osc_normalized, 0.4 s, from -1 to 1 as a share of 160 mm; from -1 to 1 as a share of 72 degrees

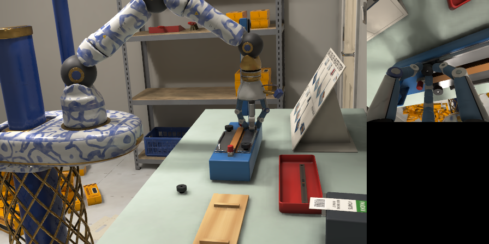R 591 80 960, -2 7 -100, -79 -61 -2, 22, tips 0 -20 147, 16 10 146, -15 11 147. Base. Camera 763 -1236 1367, -28 92 -28, 96 27 -7

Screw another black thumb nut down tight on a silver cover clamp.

[-0.001, 0.002, 0.010, 0.000, 0.000, 0.004, 0.53, 0.000, -0.037, -0.001, 0.037, 0.018, 0.004, -0.038, 0.018, 0.002, 0.000, 0.000, 0.000]
